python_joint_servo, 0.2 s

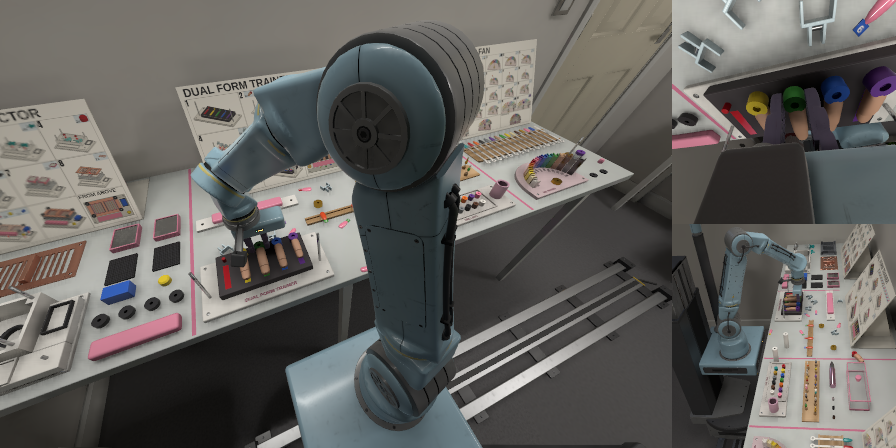R joints -14 11 19 119 -20 59 21, 392 197 50, 0 0 -100, -2 -100 0, 21. Torso joints 296. Base. Camera 12 154 502, 61 -26 -75, -38 -92 0
arm.servo_j([-0.239, 0.195, 0.338, 2.080, -0.357, 1.027, 0.370])
arm.gripper.move(0.021)
torso.move(0.296)
base.move(0.000, 0.000, 0.000)

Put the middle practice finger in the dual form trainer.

arm.servo_j([-0.243, 0.209, 0.336, 2.093, -0.356, 0.997, 0.386])
arm.gripper.move(0.011)
